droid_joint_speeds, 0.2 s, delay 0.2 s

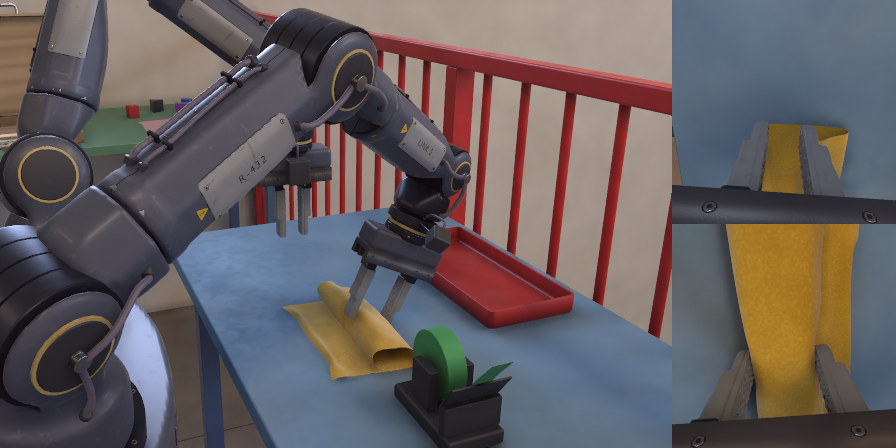R joints -30 69 -6 61 1 81 -60, 460 64 28, -43 0 -90, -90 -1 43, 46. L joints 9 18 16 115 -31 54 -63, 395 213 112, 0 0 -100, 100 0 0, 23. Torso joints 531. Base. Camera 117 -747 474, 32 89 -34, 94 -34 0

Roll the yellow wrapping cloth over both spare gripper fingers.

[-0.39, -0.29, -0.23, 0.76, -0.28, -1.06, 0.35, 0.63, 0.00, 0.00, 0.00, -0.01, 0.00, 0.01, 0.00, 0.79, 0.000, 0.000, 0.000, 0.00]
